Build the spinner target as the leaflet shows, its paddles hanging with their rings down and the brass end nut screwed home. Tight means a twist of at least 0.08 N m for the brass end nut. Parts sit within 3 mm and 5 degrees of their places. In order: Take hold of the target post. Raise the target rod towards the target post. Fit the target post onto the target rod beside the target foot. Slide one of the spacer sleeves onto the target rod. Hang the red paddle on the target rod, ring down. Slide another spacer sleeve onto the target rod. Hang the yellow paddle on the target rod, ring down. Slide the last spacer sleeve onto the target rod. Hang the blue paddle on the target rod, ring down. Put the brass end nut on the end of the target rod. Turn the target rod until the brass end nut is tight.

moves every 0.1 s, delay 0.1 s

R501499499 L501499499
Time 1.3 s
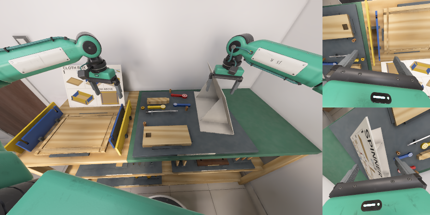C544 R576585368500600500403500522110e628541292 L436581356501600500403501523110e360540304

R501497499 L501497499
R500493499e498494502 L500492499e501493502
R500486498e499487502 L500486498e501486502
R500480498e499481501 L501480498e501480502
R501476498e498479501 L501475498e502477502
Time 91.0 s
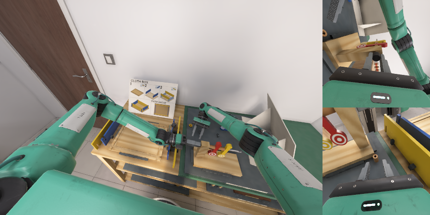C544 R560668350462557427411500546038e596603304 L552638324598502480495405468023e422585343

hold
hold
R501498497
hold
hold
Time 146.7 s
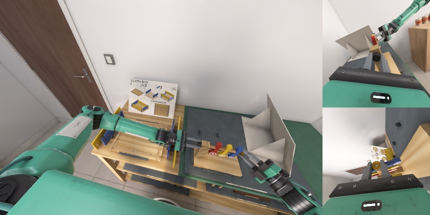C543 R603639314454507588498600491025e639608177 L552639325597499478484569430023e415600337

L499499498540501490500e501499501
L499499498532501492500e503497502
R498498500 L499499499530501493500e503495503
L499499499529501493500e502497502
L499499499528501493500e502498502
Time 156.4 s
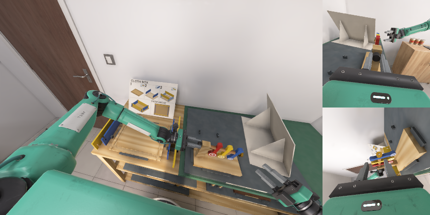C543 R613638294454507588499600491046e633597160 L553638325597506478477505403023e423584344

hold
hold
L498499499
hold
L498500500500499499500
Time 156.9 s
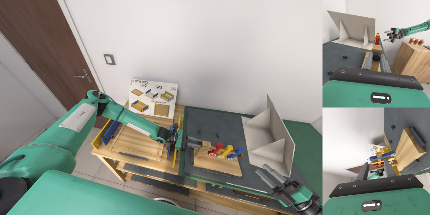C543 R613638294454507588499600491046e633597160 L553638325597506478477505403023e423584344

L498500500499499499500
L498500500497499500500
L498499500496499501500
L498499499497500501500
hold
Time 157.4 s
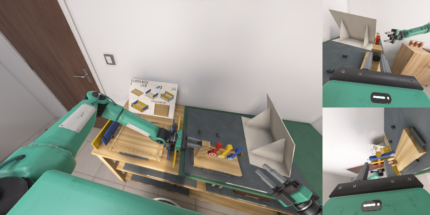C543 R613638294454507588499600491046e633597160 L553638325598505479479500402023e422585344

L499499499499500500500
hold
hold
L498499500501500500518
hold
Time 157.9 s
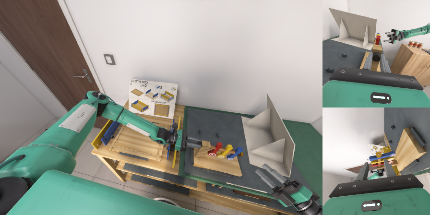C543 R613638294454507588499600491046e633597160 L553638325598505479479499402024e422585344

hold
L499499499
hold
hold
L485499502e492493500
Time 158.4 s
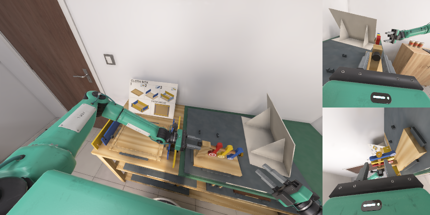C543 R613638294454507588499600491046e633597160 L553638325598505479479500402041e422585344

L471498505e483485500
L463497507
L463497507
L465498507
L471498505e478493494
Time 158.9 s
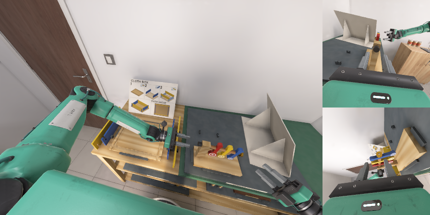C543 R613637294454507588499600491046e633597160 L535638329598505479479500402041e410576342

L483498503
hold
L499499499
hold
L501499499500500500495
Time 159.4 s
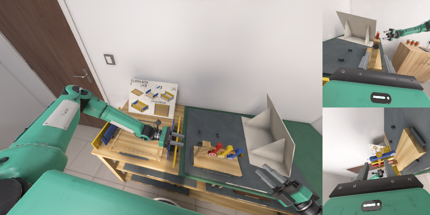C543 R613638294454507588499600491046e633597160 L531637330598505479479500402041e406576341

L511500497
L523501494
L530501493
L531500492
L527500492
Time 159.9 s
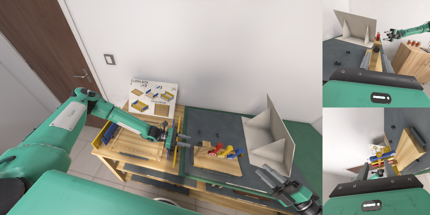C543 R613638294454507588499600491046e633597160 L543638327598505479479499402036e415581343

L522500494500500501500
L518500495
L515500495500500500500
L508500497
hold
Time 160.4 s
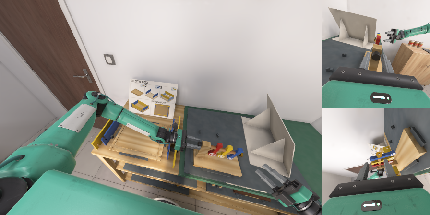C543 R613638294454507588499600491046e633597160 L553639325597506478478499402036e422585344

hold
hold
hold
hold
R499499499 L499499499500500500465
hold
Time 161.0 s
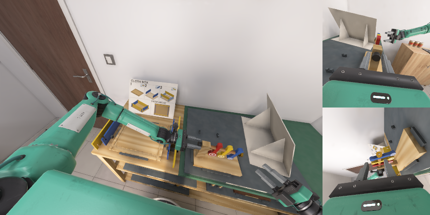C543 R613638294454507588499600491046e633597160 L553639325597506478478499402034e422585344

hold
hold
hold
hold
hold
L499499499499500500500
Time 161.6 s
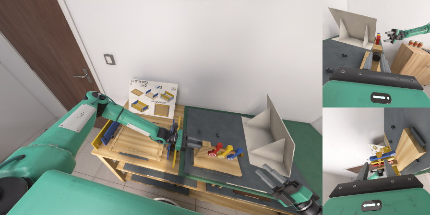C543 R613638294454507588499600491046e633597160 L553639325597506478478499402023e422585344

L499499499497500500500
L499499499497500500500
L499499499498500500500
L499499499498500500500
hold
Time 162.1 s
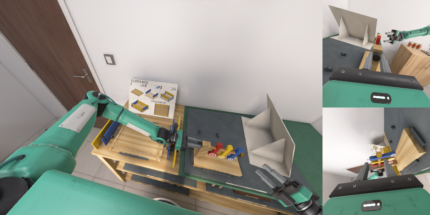C543 R613638294454507588499600491046e633597160 L553639325598505478479494402023e423585344

hold
L499499499500500500524
hold
hold
hold
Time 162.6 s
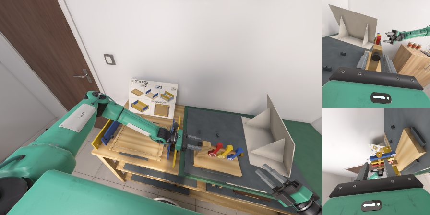C543 R613638294454507588499600491046e633597160 L553639325597506478479494402047e423585344

L496499500
L485498503
L472497506
L464497507
L463497507
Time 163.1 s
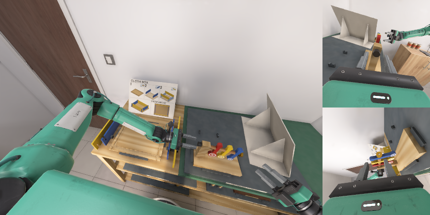C543 R613638294454507588499600491046e633597160 L543638327598506479479494402047e415580343

L466498506
L470498505
L482498503
hold
hold
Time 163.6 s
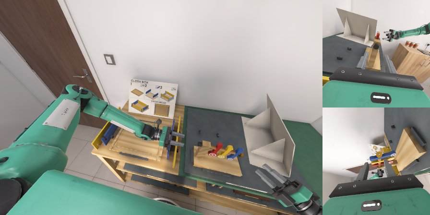C543 R613638294454507588499600491046e633597160 L531637330598505479479494402047e407575342

hold
hold
hold
hold
hold
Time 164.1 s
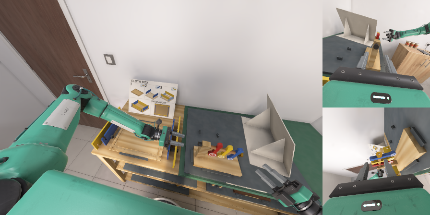C543 R613638294454507588499600491046e633597160 L531637330597506478479494402047e407575342

hold
hold
hold
hold
hold
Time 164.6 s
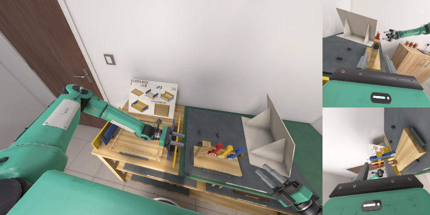C543 R613638294454507588499600491046e633597160 L531637330597506478479494402047e407575342

done
